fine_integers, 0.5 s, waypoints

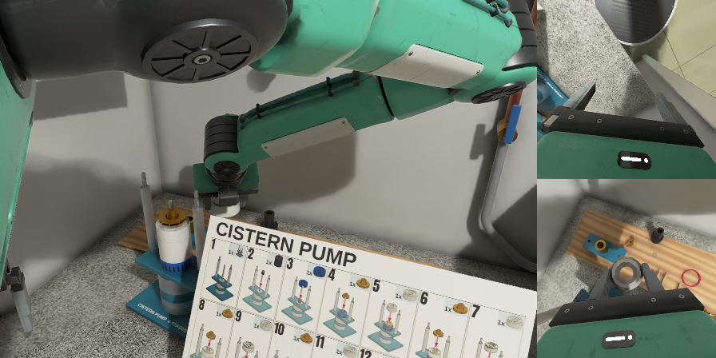R 535 -396 958, 57 -11 -81, -19 -98 0, 56. L 347 3 942, 0 0 -100, 0 100 0, 110. Base. Camera -203 -198 1402, 83 -32 -46, -36 -93 0
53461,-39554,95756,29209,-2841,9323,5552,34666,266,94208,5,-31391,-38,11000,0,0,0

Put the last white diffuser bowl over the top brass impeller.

47130,-29742,107461,26163,-9967,8210,4593,34692,265,94210,4,-31400,-19,11000,4,-6,-1
